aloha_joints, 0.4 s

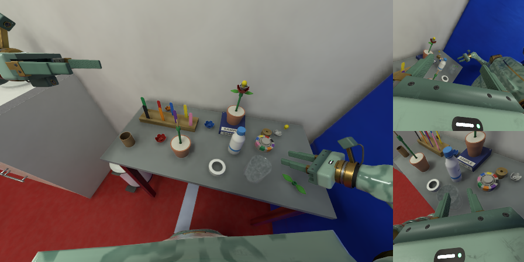R joints -42 43 38 137 -114 57 -46, 336 -339 174, 67 46 -58, 57 -82 0, 39. L joints 52 59 -22 94 -61 89 -66, 462 247 447, 5 -100 -7, -94 -7 33, 110. Torso joints 373. Base. Camera 131 -4 584, 65 -4 -76, -6 -100 0
[0.904, 1.024, -0.378, 1.642, -1.069, 1.555, -1.150, 1.00, -0.741, 0.758, 0.656, 2.386, -1.998, 1.000, -0.805, 0.36, 0.373, 0.000, 0.000, 0.000]

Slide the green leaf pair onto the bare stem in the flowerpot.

[0.905, 1.024, -0.378, 1.642, -1.069, 1.555, -1.150, 1.00, -0.874, 0.486, 0.710, 2.294, -2.029, 0.874, -0.884, 0.36, 0.373, 0.000, 0.000, 0.000]
